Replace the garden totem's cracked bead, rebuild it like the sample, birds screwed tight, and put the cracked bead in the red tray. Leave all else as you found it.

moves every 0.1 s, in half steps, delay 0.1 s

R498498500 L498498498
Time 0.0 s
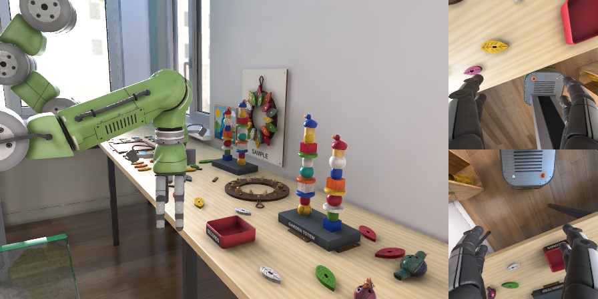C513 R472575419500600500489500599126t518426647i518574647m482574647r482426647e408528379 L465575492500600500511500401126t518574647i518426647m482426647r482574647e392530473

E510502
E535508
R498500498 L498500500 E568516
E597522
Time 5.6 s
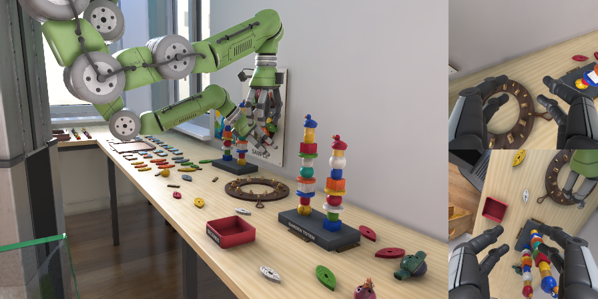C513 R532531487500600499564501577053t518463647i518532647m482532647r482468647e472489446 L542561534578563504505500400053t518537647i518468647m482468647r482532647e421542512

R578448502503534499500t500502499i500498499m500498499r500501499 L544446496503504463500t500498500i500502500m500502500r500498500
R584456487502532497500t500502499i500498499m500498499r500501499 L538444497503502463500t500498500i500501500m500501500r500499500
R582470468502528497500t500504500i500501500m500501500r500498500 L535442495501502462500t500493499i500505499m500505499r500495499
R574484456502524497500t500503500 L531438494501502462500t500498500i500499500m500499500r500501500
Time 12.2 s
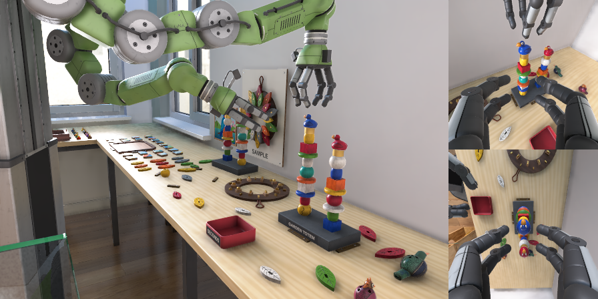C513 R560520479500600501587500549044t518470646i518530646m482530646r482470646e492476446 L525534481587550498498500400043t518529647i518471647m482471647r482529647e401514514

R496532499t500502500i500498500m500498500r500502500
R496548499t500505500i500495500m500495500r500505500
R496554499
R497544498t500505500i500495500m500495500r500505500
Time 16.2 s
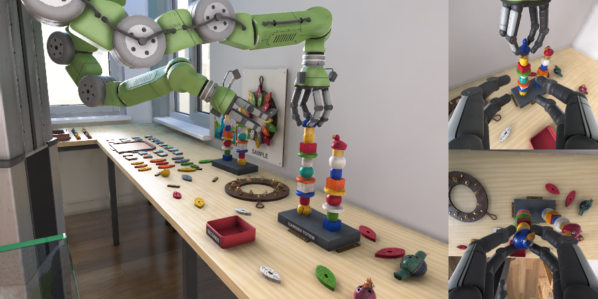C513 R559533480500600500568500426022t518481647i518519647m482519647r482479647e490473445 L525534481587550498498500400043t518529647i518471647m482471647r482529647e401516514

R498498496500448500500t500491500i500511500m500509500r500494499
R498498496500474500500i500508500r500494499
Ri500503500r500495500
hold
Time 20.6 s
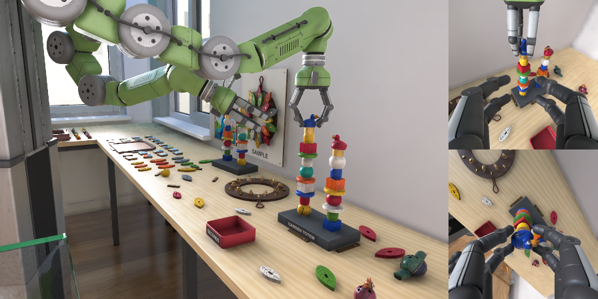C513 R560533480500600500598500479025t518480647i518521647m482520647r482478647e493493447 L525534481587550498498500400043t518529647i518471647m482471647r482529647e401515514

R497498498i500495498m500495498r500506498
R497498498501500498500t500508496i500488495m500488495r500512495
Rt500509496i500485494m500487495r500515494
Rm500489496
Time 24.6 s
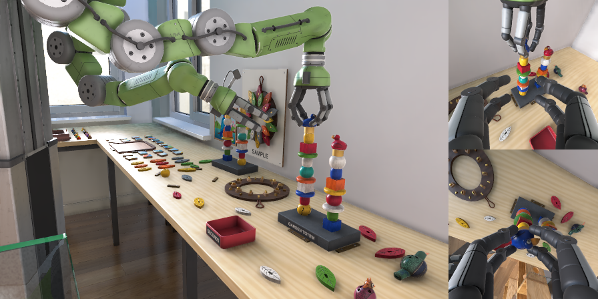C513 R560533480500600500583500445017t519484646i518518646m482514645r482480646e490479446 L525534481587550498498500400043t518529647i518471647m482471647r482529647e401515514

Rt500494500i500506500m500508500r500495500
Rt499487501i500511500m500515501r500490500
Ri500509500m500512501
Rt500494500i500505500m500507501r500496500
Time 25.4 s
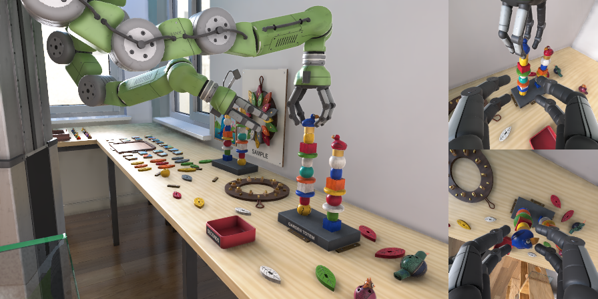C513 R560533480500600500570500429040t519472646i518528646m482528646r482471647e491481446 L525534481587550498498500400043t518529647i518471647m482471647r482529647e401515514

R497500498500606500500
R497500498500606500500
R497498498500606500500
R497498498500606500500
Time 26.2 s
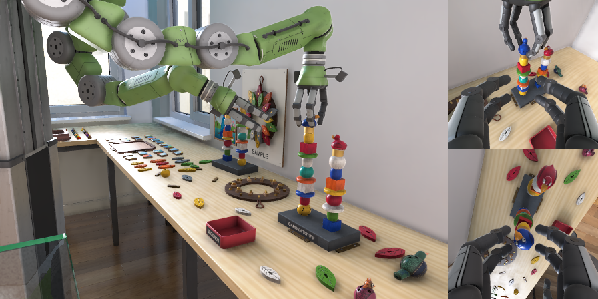C513 R560533480500600500426500433040t519472646i518528646m482528646r482472647e492488446 L525534481587550498498500400043t518529647i518471647m482471647r482529647e401515514

R497498498500606500500
R497498498500608500500
R497498498500608500500
R497498498500606500500
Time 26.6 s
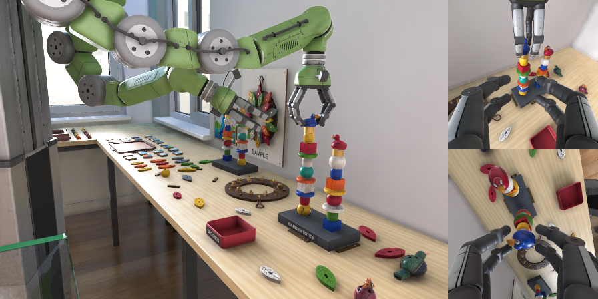C513 R560533480500600500400500509040t519472646i518528646m482528646r482472647e492491447 L525534481587550498498500400043t518529647i518471647m482471647r482529647e401515514

R497498498500606500500
R497498498500606500500
R497498498500606500500
R497498498500606500500
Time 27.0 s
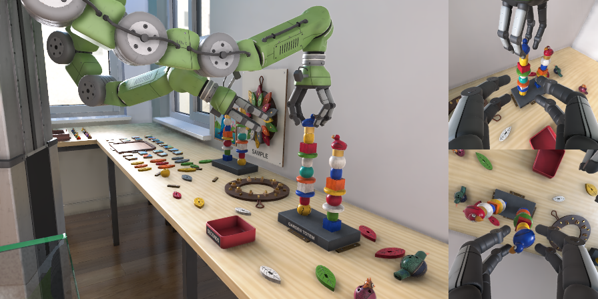C513 R560533480500600500438500578040t519472646i518528646m482528646r482472647e493492447 L525534481587550498498500400043t518529647i518471647m482471647r482529647e401515514

R497498498500606500500
R497500498500606500500
R497498498500606500500
R497498498500606500500
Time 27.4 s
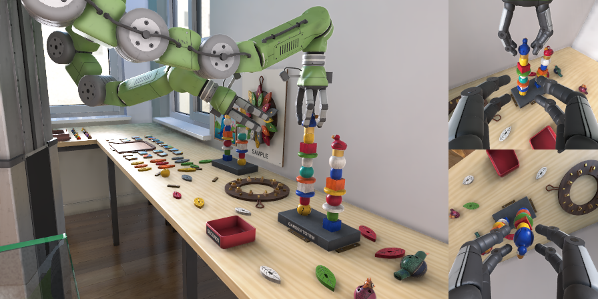C513 R560533480500600500504500600040t519472646i518528646m482528646r482472647e493493447 L525534481587550498498500400043t518529647i518471647m482471647r482529647e401515514

R497498498501606498500
R497498498501608498500
R497498498500608500500
R497498498500606500500
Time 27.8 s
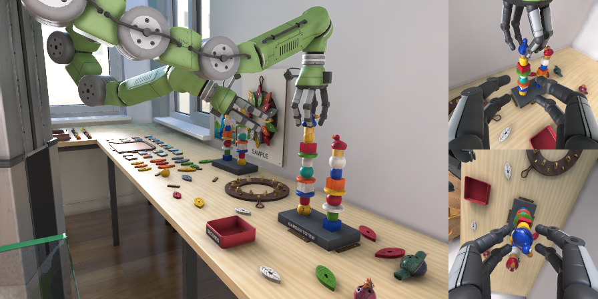C513 R560533480500600500582500558040t519472646i518528646m482528646r482472647e493493447 L525534481587550498498500400043t518529647i518471647m482471647r482529647e401515514

R497498498501606498500t500501500i500499500m500499500r500502500
R497498498501606498500t500507500i500493500m500493500r500507500
R497498498502604501500t500512500i500488500m500488500r500512500
R497498498502570501500t500512500i500488500m500488500r500512500
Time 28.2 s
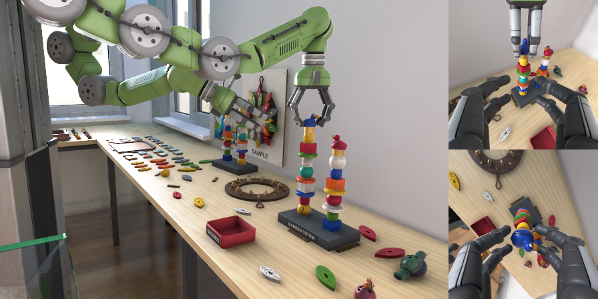C513 R560533480500600500600500491036t519474646i518526646m482526646r482474647e493494447 L525534481587550498498500400043t518529647i518471647m482471647r482529647e401515514

R497498498500528500500t500502499i500496499m500496499r500505499
Rt500504498i500492497m500492497r500510496
Rt500509496i500486494m500487494r500516493
Rt500507497i500489496m500491496r500512495
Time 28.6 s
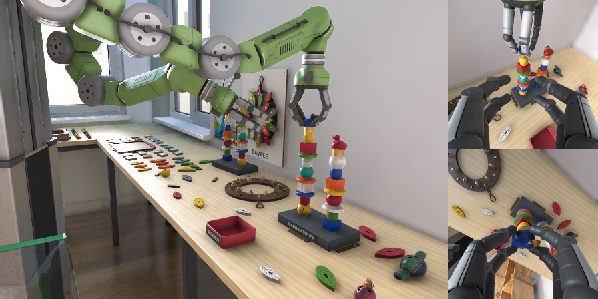C513 R559533480500600500591500459017t519483646i518517646m482515645r482482646e493493447 L525534481587550498498500400043t518529647i518471647m482471647r482529647e401515514

Rt500507497i500488495m500492496r500514494
R498496499501482498500t500508497i500486494m500490496r500517493
R497496498501442498500t500509497i500485494m500489496r500518493
R497496498500410500500
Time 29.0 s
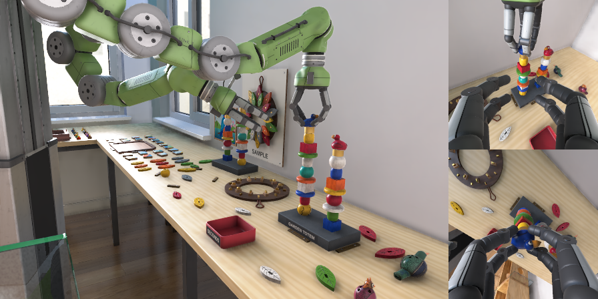C513 R560533480500600500598500478014t519485645i518516645m482513644r482483646e493494447 L525534481587550498498500400043t518529647i518471647m482471647r482529647e401515514

R497496498500398500500t499510496i500483493m500487495r500519492
R497496498500396500500t499511496i500482493r500520492
R498496499498396499500
R498496499498394499500
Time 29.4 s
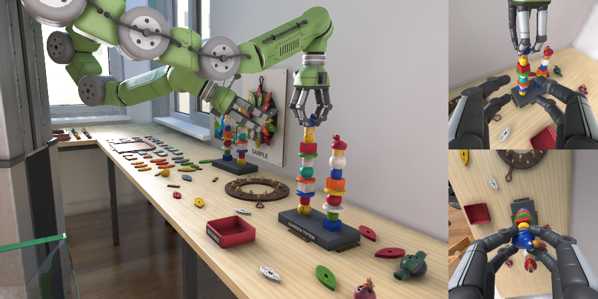C513 R560533480501600500585499553013t519486645i518515645m482512644r482484646e493493447 L525534481587550498498500400043t518529647i518471647m482471647r482529647e401515514

R496496499500394500500
R496496499500396500500
R496496499500396500500
R496496499498396499500
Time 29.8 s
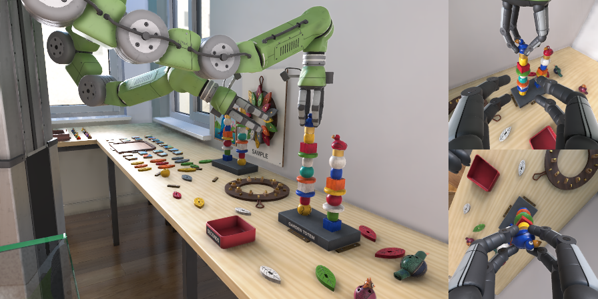C513 R560533480500600501521499598013t519486645i518515645m482512644r482484646e493493447 L525534481587550498498500400043t518529647i518471647m482471647r482529647e401515514

R494496501498396499500e503498502 Le503498499
R493496500500396500500
R494496498500396500500
R497496498498396499500
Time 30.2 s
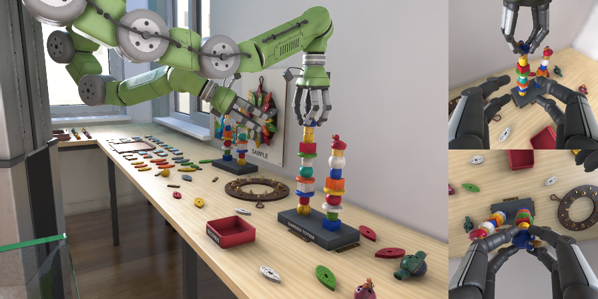C513 R560533480500600501445500584013t519486645i518515645m482512644r482484646e493492447 L525534481587550498498500400043t518529647i518471647m482471647r482529647e401515514

R497496498498396499500i500481492m500486495r500520492
R495496497500394500500
R495496497500396500500
R495496497500396500500i500483493m500488495r500518493
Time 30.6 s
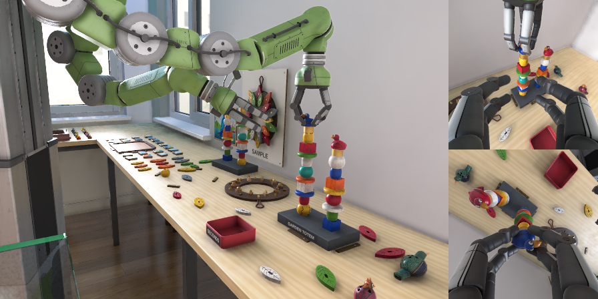C513 R560533480500600500402500519013t519486645i518515645m482512645r482484646e493491447 L525534481587550498498500400043t518529647i518471647m482471647r482529647e401515514

R495496497500396500500t500509496r500517493
R496496495501396498500i500485494m500489496
R496496495501396498500t499508497m500490496r500516494
R498496496498396499500r500517493
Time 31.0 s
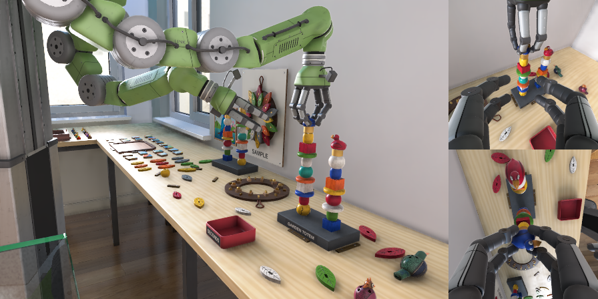C513 R560533480500600501412500452013t519486645i518515646m482512645r482484646e492489446 L525534481587550498498500400043t518529647i518471647m482471647r482529647e401515514

R498498496498396499500
R498498496501396498500i500486495m500491496r500515494
R499496494500396500500
R499496494500396500500t500507497i500487495m500492497
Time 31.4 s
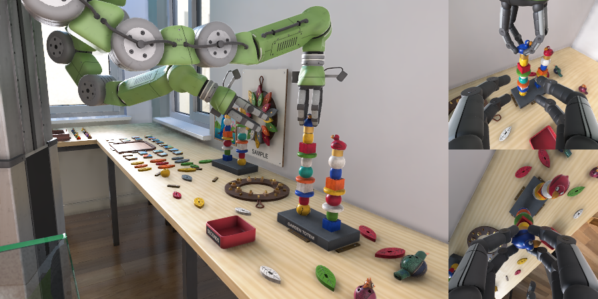C513 R559533480500600500473500404013t519486646i518515646m482512645r482484646e491486446 L525534481587550498498500400043t518529647i518471647m482471647r482529647e401515514

R501498496500396500500r500514494
R501498496500396500500r500514495
R498496496501396498500
R498498496501406498500t499504498i500492497m500495498r500509497
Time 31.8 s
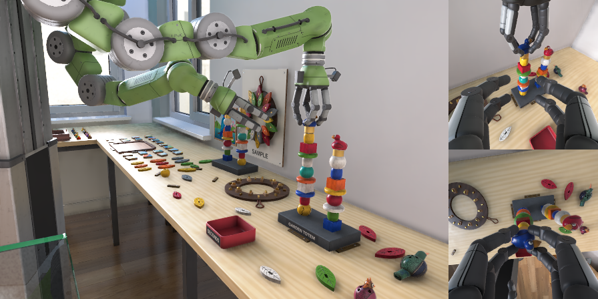C513 R559533480500600500558500418013t519486646i518515646m482512645r482483646e490481446 L525534481587550498498500400043t518529647i518471647m482471647r482529647e401515514

R499498497500430500500t500501500i500499500m500499500r500502500e501490498
R498498499500456500500t500499500i500501500m500501500r500499500
R498498499t500499500i500501500m500502500r500499500
R498498499500496500500t500498500i500502500m500503500r500499499
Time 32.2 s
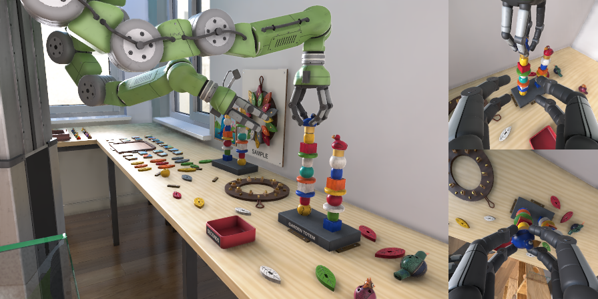C513 R560533480501600500583499444016t519484646i518517646m482513645r482481647e490480446 L525534481587550498498500400043t518529647i518471647m482471647r482529647e401515514

Rt500497500i500502500m500503500r500498499
Rt500492500i500508500m500511501r500493499
Rt499487500i500511500m500516501r500489500
Rt499491500i500508500
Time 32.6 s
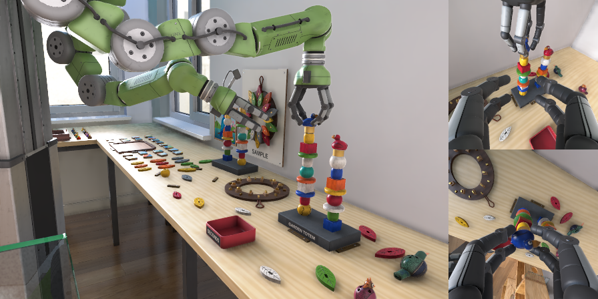C513 R560533480501600500583499445027t519478646i518522646m482519646r482477646e490480446 L525534481587550498498500400043t518529647i518471647m482471647r482529647e401515514

Rm500506500r500496500
R495500497500512500500m500501500
R495500497500552500500r500501500
R497498498500586500500
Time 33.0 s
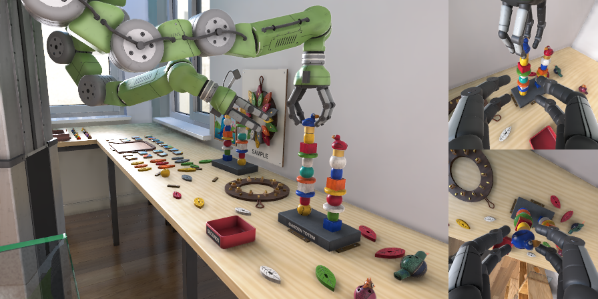C513 R560533480501600500578499437040t518472646i518528646m482528646r482471646e490480446 L525534481587550498498500400043t518529647i518471647m482471647r482529647e401515514

R498498499502600501500
R498498499500602500500
R497498498500602500500
R497498498501600498500
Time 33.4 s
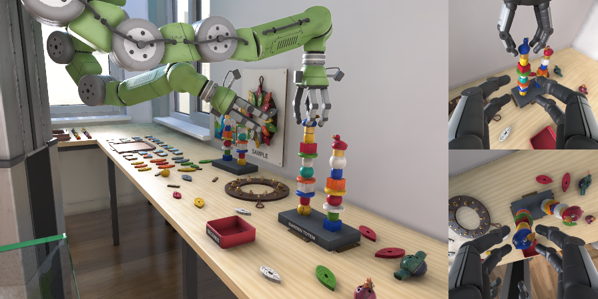C513 R560533480500600500504500400040t518472646i518528646m482528646r482471646e491484446 L525534481587550498498500400043t518529647i518471647m482471647r482529647e401515514

R497498498501600498500
R497498498500602500500
R497498498500602500500
R498498499500602500500
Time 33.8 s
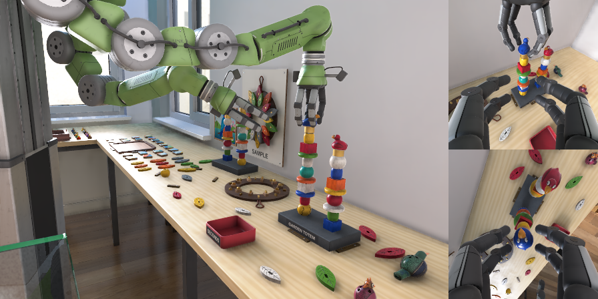C513 R560533480501600500433500426040t518472646i518528646m482528646r482471646e492488446 L525534481587550498498500400043t518529647i518471647m482471647r482529647e401515514

R498498499500600500500
R497498498500600500500
R497498498500602500500
R497498498500602500500
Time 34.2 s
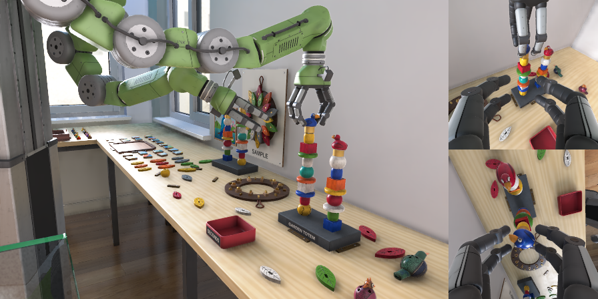C513 R560533480500600500400500494040t518472646i518528646m482528646r482471646e492490447 L525534481587550498498500400043t518529647i518471647m482471647r482529647e401515514

R497500498500600500500
R497498498501600498500
R497498498501602498500
R497500498502602501500t500503500i500497500m500497500r500503500
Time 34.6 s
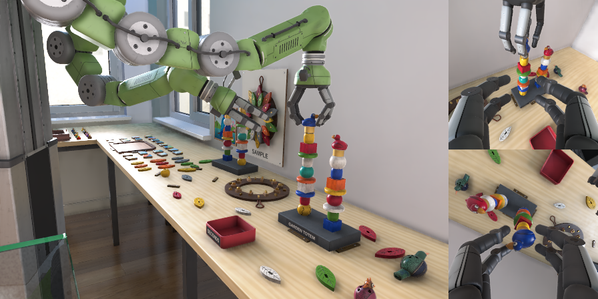C513 R560533480501600500418501557040t518472646i518528646m482528646r482471646e493491447 L525534481587550498498500400043t518529647i518471647m482471647r482529647e401515514

R497498498502602501500t500508500i500491500m500492500r500509500
R497496498500588500500t500511500i500489500m500489500r500512500
R497498498500550500500t500511500i500489500m500489500r500512500
R497498498t500499500i500498499m500499500r500501499
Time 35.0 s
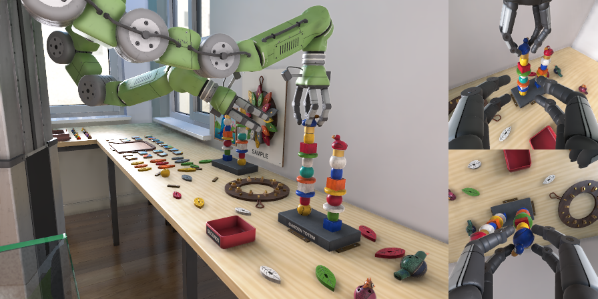C513 R560533480500600500475500597021t518482646i518520647m482518646r482481647e493492447 L525534481587550498498500400043t518529647i518471647m482471647r482529647e401515514

Rt500500499i500493497m500496498r500506497
Rt500505497i500486494m500490495r500513494
Rt500509496i500483493m500487494r500516493
R498496496500498500500r500515494
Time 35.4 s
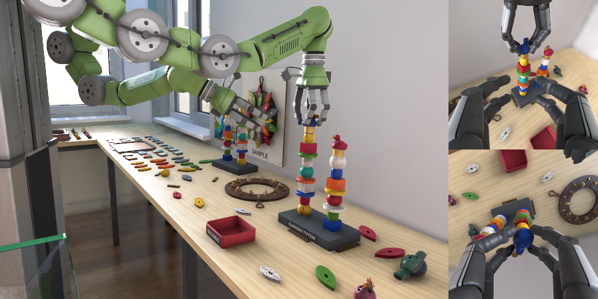C513 R560533480500600500475500597019t518484645i518519646m482514644r482482645e493493447 L525534481587550498498500400043t518529647i518471647m482471647r482529647e401515514

R498496496500466500500t500505498m500493497
R497496498500422500500
R497496498500398500500
R498496499500392500500
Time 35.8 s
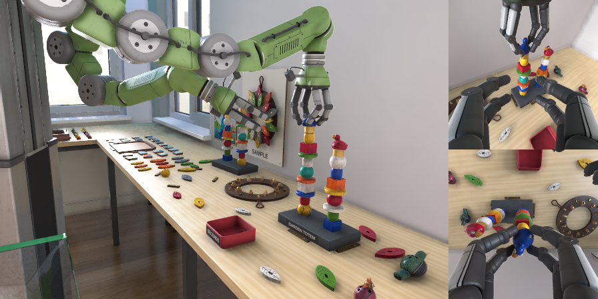C513 R559533480500600500441500581018t518485644i518519646m482513643r482482645e493492447 L525534481587550498498500400043t518529647i518471647m482471647r482529647e401515514

R498496499501392498500t500504498
R498496499501392498500
R497496498500392500500
R497496498500390500500
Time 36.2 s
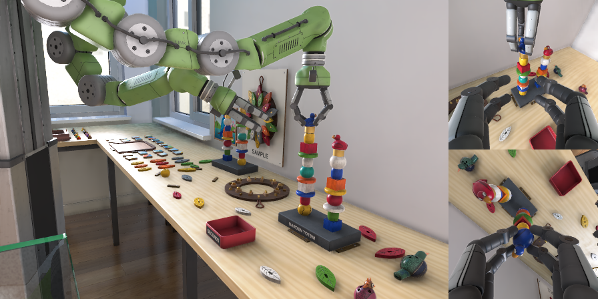C513 R560533480500600500400500501018t519484644i518519646m482513643r482482645e492490446 L525534481587550498498500400043t518529647i518471647m482471647r482529647e401515514

R496496499500392500500
R496496499500392500500
R496496499500390500500e500488500
R494496501500390500500
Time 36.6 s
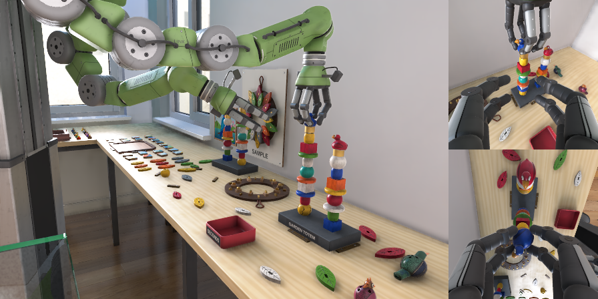C513 R560533479500600500424500435018t519484644i518518645m482513643r482482645e492488446 L525534481587550498498500400043t518529647i518471647m482471647r482529647e401515514

R494496501500392500500
R494496501500392500500
R496496499500392500500
R496496499501392498500
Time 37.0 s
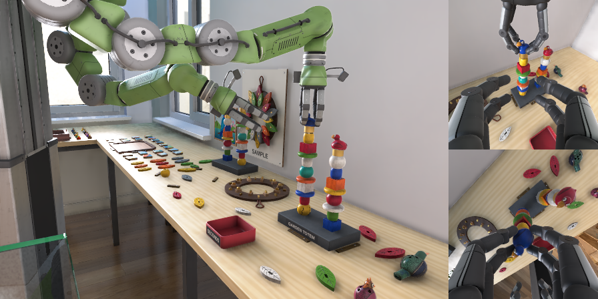C513 R560533480500600500507500400018t519484644i518519646m482513643r482482645e491484446 L525534481587550498498500400043t518529647i518471647m482471647r482529647e401515514

R496496499501392498500
R494496498500392500500i500485494m500494498r500513495
R494496498500412500500t500502500i500493498m500497499r500506498
R497496498500440500500t500499500i500501500m500501500r500499500
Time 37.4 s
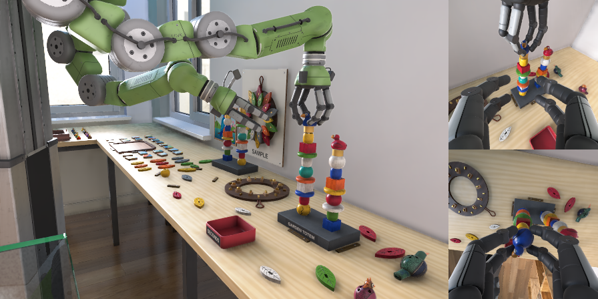C513 R560533480500600500574500433018t519484644i518519646m482513643r482482645e491480446 L525534481587550498498500400043t518529647i518471647m482471647r482529647e401515514

R495496497500468500500m500501500
R495496497500488500500t500498500i500501500m500502500r500499500
Rt500497500i500501500m500502500r500498500
Rt500496500i500502499m500504500r500496500
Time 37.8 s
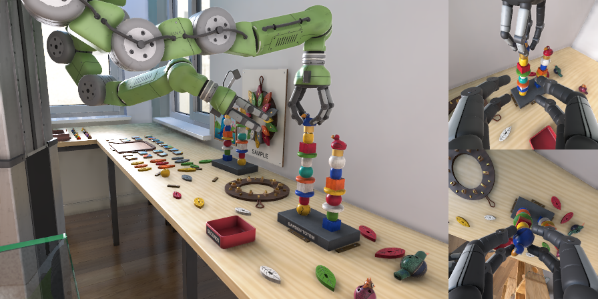C513 R560533480500600500583500445024t519482644i518522646m482515644r482480645e491479446 L525534481587550498498500400043t518529647i518471647m482471647r482529647e401515514

Rt500493502i500506500m500510502r500494501
Rt500493502i500507500m500510502r500494501
Rt500494502i500504501m500509502
hold
